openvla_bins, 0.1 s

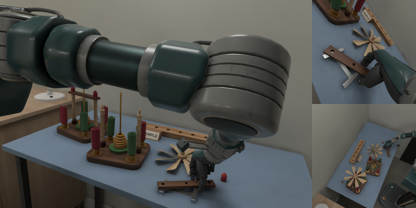R 131 243 708, -6 96 27, -12 -27 95, 42, tips 15 18 125, 23 75 125, 6 75 125, -10 40 66, -22 39 59. Base. Camera 1248, 6 -96 -28

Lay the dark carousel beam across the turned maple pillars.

128 128 128 128 128 128 94 128 133 128 128 124 128 128 124 128 128 128 128 128 128 128 128 128 128
